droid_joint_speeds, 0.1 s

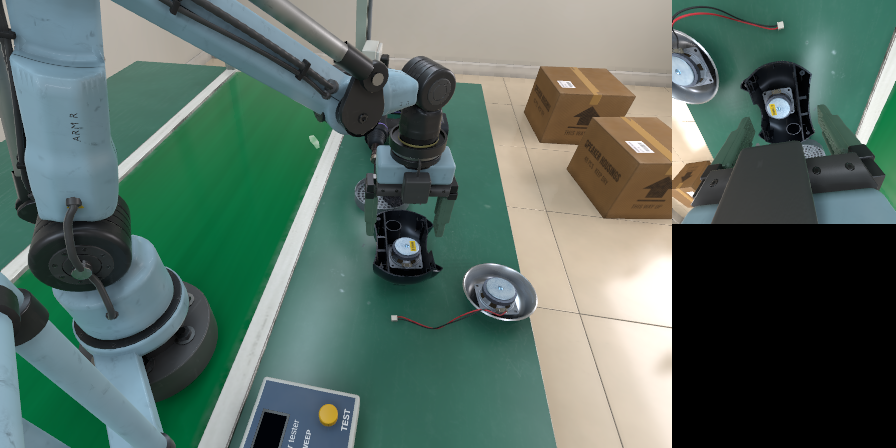R joints 10 18 128 0 90 116, 371 -65 79, 0 0 -100, -81 58 0, 92. Camera 67 -346 458, 40 61 -68, 83 -55 -1

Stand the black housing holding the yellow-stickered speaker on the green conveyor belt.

[0.00, 0.00, 0.00, 0.00, 0.00, 0.00, 0.03]
